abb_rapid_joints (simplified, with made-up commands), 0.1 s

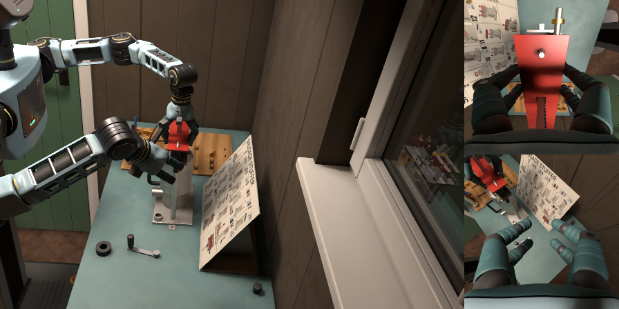R joints 82 74 -56 98 -70 75 -114, 534 -291 1219, 46 54 -71, 76 -64 0, 28, tips 19 -22 131, 19 22 131, -19 22 131, -19 -23 131. L joints 102 9 -93 62 -80 95 -127, 546 25 1103, 0 1 -100, -100 0 0, 59, tips 19 37 130, 19 -38 131, -19 -38 131, -19 37 131. Torso joints 751. Base. Camera 571 -1144 1870, 11 82 -57, 99 -4 13
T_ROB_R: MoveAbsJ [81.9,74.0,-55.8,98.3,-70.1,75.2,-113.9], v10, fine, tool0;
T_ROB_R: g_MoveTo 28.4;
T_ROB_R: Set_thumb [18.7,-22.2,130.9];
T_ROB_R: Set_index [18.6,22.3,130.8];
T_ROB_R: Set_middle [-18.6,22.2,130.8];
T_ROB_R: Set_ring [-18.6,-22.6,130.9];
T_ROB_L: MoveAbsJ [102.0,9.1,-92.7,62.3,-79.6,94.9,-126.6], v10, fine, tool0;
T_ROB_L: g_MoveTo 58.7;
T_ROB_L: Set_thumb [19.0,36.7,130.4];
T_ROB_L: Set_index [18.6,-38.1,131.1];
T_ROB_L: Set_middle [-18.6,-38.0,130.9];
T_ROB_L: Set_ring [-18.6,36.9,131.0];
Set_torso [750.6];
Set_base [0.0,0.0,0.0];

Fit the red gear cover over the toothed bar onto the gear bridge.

T_ROB_R: g_MoveTo 28.6;
T_ROB_R: Set_index [18.6,22.4,130.7];
T_ROB_R: Set_middle [-18.6,22.9,131.0];
T_ROB_L: MoveAbsJ [101.9,8.9,-92.8,62.4,-79.7,94.8,-126.3], v20, fine, tool0;
T_ROB_L: g_MoveTo 43.8;
T_ROB_L: Set_thumb [18.9,2.7,120.3];
T_ROB_L: Set_index [18.6,14.6,107.2];
T_ROB_L: Set_middle [-18.6,14.6,107.8];
T_ROB_L: Set_ring [-18.6,-14.4,107.3];
